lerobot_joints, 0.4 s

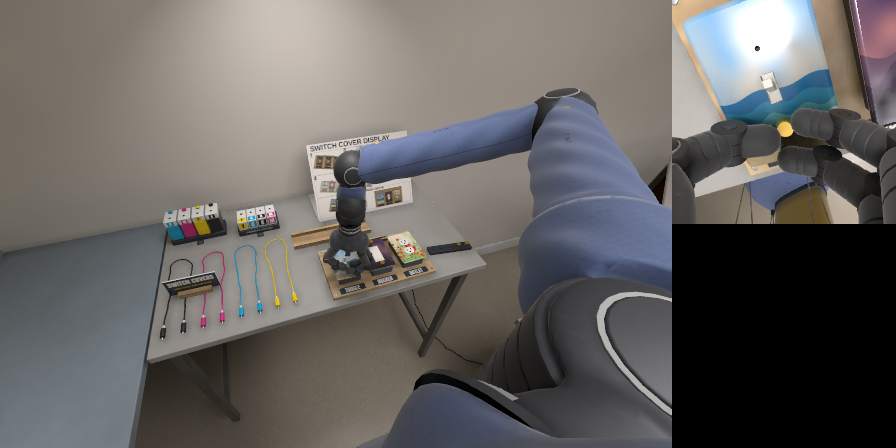R joints 88 63 -108 122 -74 -11 -84, 578 -374 921, 1 0 -100, -61 -79 -1, 2, tips 0 -14 158, 15 14 160, -15 6 158. Torso joints 820. Base. Head -32 43. Camera 126 -52 1640, 62 -38 -69, -53 -85 0
{"j1.pos": 88.2, "j2.pos": 62.9, "j3.pos": -107.7, "j4.pos": 122.2, "j5.pos": -73.6, "j6.pos": -11.4, "j7.pos": -84.5, "grip.pos": 1, "thumb_x.pos": 0.0, "thumb_y.pos": -14.1, "thumb_z.pos": 158.4, "index_x.pos": 15.2, "index_y.pos": 14.1, "index_z.pos": 160.5, "middle_x.pos": -15.2, "middle_y.pos": 6.1, "middle_z.pos": 157.6, "t1.pos": 819.6, "forward.pos": 0.0, "left.pos": 0.0, "turn_left.pos": 0.0, "pan.pos": -31.9, "tilt.pos": 43.0}

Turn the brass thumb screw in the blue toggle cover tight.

{"j1.pos": 87.1, "j2.pos": 62.5, "j3.pos": -105.9, "j4.pos": 121.7, "j5.pos": -74.5, "j6.pos": -11.2, "j7.pos": -40.0, "grip.pos": 0, "thumb_x.pos": 0.0, "thumb_y.pos": -7.7, "thumb_z.pos": 154.9, "index_x.pos": 15.2, "index_y.pos": 6.6, "index_z.pos": 156.5, "middle_x.pos": -15.2, "middle_y.pos": 5.2, "middle_z.pos": 157.2, "t1.pos": 818.0, "forward.pos": 0.0, "left.pos": 0.1, "turn_left.pos": 0.0, "pan.pos": -31.9, "tilt.pos": 43.0}
